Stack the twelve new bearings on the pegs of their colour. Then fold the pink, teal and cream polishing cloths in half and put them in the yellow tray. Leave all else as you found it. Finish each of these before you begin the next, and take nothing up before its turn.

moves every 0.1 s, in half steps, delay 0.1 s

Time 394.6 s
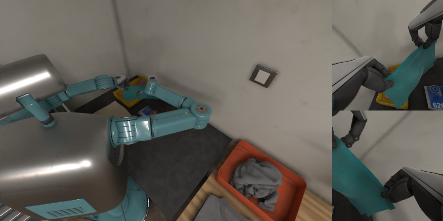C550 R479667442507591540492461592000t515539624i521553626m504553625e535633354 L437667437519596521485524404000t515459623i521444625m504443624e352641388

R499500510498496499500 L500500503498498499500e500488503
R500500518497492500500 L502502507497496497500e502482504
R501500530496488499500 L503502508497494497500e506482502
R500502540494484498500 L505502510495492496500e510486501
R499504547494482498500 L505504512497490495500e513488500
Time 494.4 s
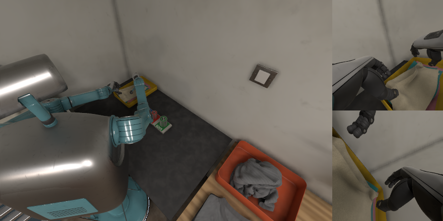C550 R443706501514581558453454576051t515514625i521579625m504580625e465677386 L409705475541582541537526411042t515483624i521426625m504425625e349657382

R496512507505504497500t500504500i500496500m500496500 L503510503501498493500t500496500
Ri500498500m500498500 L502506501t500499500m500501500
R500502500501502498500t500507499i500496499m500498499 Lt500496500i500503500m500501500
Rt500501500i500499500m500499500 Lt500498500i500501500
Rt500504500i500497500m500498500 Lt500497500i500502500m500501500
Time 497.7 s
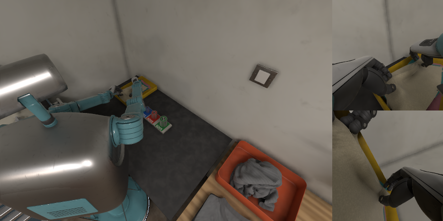C550 R440717508519579558452456576024t515527624i521566625m504567625e457664396 L409717479546578542540524412020t516470624i521436625m504435625e360660379

Rt500503500i500497500m500496500 L499502502t500491497
Rt500502500i500499500m500500501 L499502502
Rt500504499i500498499m500499500 Lm500501500
Rt500498500i500501500 L500500500t500499500
Rt500502500i500499500m500498500 Li500501500m500501500
Rt500505499i500497500m500498500 Lt500499500
Rt501508498i500494499m500497500 Lt500498500i500502500m500501500
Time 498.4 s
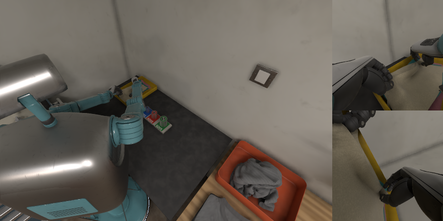C550 R440717508519580558452456576018t515531624i521564625m504565625e457664396 L408717479545578542540524412005t516460621i521443623m504438624e361660379

Rt501507498i500495499m500497499 Lm500501500
Rt500505499i500496499 Lm500501500
R502500501m500498499 Lt500499500i499501500m500502500
L500502500t500499500i499501500
Rt500502500i500498500m500498500 L499502502i500502500
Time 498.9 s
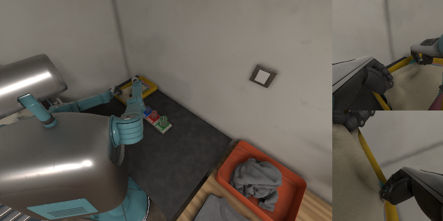C550 R440717508519580558452456576003t516540622i521557624m504561624e457663396 L408717479545578542540524412001t516459621i521444623m504440624e361660379

R500500500 Lt500498500m500501500
Lm500501500
Rt500502500i500498500m500498500 Li500502500
Lt500498500m500502500
Rt500502499m500498500 Li500503499
Rt500503499i500497499m500498500 Lt500497499
L500502500i500503499m500502499
hold
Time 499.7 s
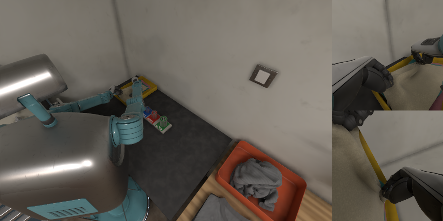C550 R441717508519580558452456576000t516544622i521554624m504557624e457663397 L408717479545578542540524412000t516457622i521446624m504443624e362660379

Rm500499500
hold
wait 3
R501500498 L500498500
R501498498 L500496500
R503494500 L500492500
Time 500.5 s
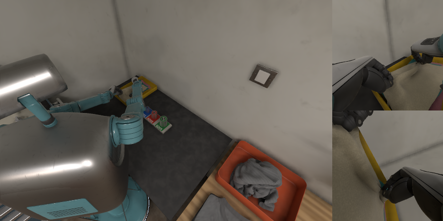C550 R441717508519580558452456576000t515544622i521554624m504556624e457664396 L408717479546578542540524412000t515457622i521446624m504445623e362660379

R503490500 L501490498
R503490497 L504488498
R503486497 L501486498
R504486498i499497499 L503486497
R504486498t500494503i500503502m500500502 L503486497
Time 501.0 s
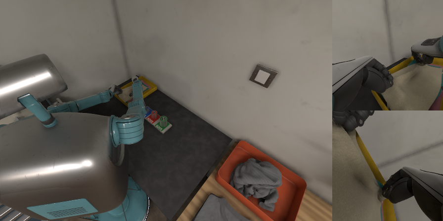C550 R441715507519580558452456576000t515544622i521554624m504556624e459668394 L409714479545578542540524412000t515457622i521446624m504445623e358660380

Rt500497503i500500502m500498502 Lt500505503i500499502m500500502
Rt500499502i500498501m500497501 Lt500503503i500501502m500502502
Rt500503501i500495500m500495500 Lt500501502i500503501
R500498500t500502500i500497500m500499500 L500498500t500503500i500498499m500499500
R500492494497498500500t500500499i500499500m500501500 L496492499499500502500i500497499
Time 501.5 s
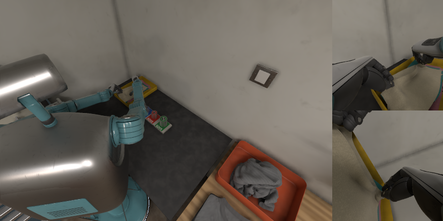C550 R442713507519580558452456576000t515541625i521553626m504553626e460669393 L409713478545578542540524412000t515460625i521447626m504446626e356660380

R499484489494498500500t500497499i500502499m500504499 L491484498495500503500
R499472480489496501500t500496500i500504500 L483470496492500506500t500501500
R497460473485494503500t500497500i500503500m500503500 L477458493488500508500t500503500i500496500m500496500
R495454466480492504500i500502500 L472454492487500510500
R493458465478492505500e531500500 L474456493485502511500t500504500i500496500m500496500
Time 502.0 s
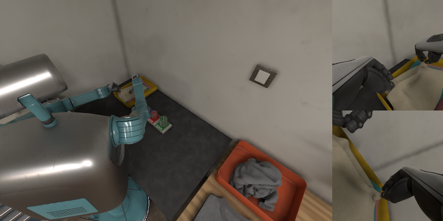C550 R441707503516584552450462578003t515538624i521556626m504556625e464673390 L405707477542582538540521411005t515463624i521443625m504443625e349657382

R487472465476494503500e529492506 L475466495485502511500t500504500i500496500m500496500
R485482469478496505500e516490506 L479478497487502510500t500504500i500496500m500496500
R484490470476496506500 L480486499489500509500t500505500i500495500m500495500
R484492470476496506500 L479488500489500509500
R482494472476498506500 L480490499491502508500t500505500i500495500m500495500
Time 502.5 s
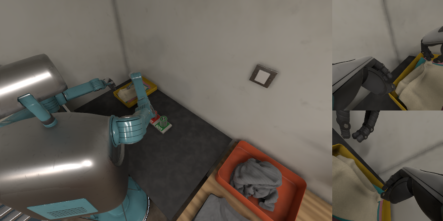C550 R438701493510593535447476581004t515537624i521556625m504556625e469672391 L399699476534590527537514408018t515469624i521437625m504436625e343650385

R482496472476498506500 L480490499491502508500
R481496470476498506500 L482490500491502508500t500506500i500495500m500495500
R482496472476498506500 L482492500491502508500t500504500m500497500
R482496472475498505500e497482513 L483492501491502508500t500506500i500494500m500495500
R482498472475500505500 L483494501491502508500i500497500
